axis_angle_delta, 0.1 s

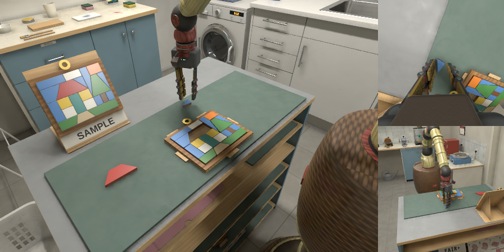R 678 -96 57, 0 0 -100, -97 -24 0, 34. Camera 205 543 545, 46 -62 -63, -82 -57 -4

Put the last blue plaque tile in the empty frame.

position: 0.0 -0.1 -1.3; rotation: -0.06 -0.69 0.72 0.2
